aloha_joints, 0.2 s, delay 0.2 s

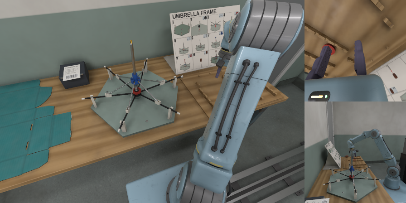R joints 40 26 0 91 -26 88 -25, 426 -309 837, -15 14 -98, 67 75 0, 50. Torso joints 282. Base. Camera 14 159 1267, 63 -22 -75, -33 -95 0
[0.704, 0.457, 0.001, 1.593, -0.448, 1.543, -0.429, 0.69, 0.282, 0.000, 0.000, 0.000]

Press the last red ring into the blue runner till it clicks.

[0.800, 0.581, -0.065, 1.421, -0.392, 1.748, -0.235, 0.69, 0.281, 0.000, 0.000, 0.000]
